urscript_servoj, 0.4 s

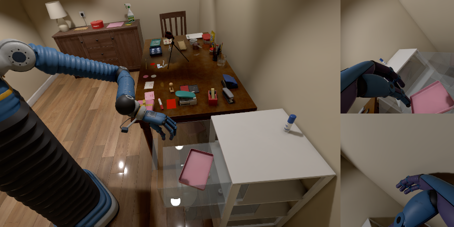R joints 50 31 -37 109 -141 48 -69, 812 -18 805, 28 95 -13, 94 -30 -15, 116, tips 15 -27 139, 23 111 142, 6 111 142, -11 111 137. L joints 5 56 -10 123 8 -77 65, 636 513 491, 31 16 -94, -80 -49 -34, 25, tips 15 -22 144, 23 -61 142, 6 -61 142, -11 -62 137. Torso joints 460. Camera 1048 181 1103, -55 50 -67, 73 67 -10
servoj([0.8767, 0.5400, -0.6525, 1.8954, -2.4527, 0.8401, -1.2083]) # right
rq_move(0) # right
set_thumb([0.015, -0.027, 0.139]) # right
set_index([0.023, 0.111, 0.142]) # right
set_middle([0.006, 0.111, 0.142]) # right
set_ring([-0.011, 0.111, 0.137]) # right
servoj([0.0872, 0.9796, -0.1829, 2.1438, 0.1414, -1.3379, 1.1303]) # left
rq_move(201) # left
set_thumb([0.015, -0.022, 0.144]) # left
set_index([0.023, -0.061, 0.142]) # left
set_middle([0.006, -0.061, 0.142]) # left
set_ring([-0.011, -0.062, 0.137]) # left
set_torso([0.460])

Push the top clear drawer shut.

servoj([0.8769, 0.5388, -0.6531, 1.8950, -2.4544, 0.8409, -1.2078]) # right
servoj([0.0745, 0.8606, -0.3331, 2.3185, -0.2225, -1.5946, 1.2351]) # left
rq_move(200) # left
set_middle([0.006, -0.062, 0.142]) # left
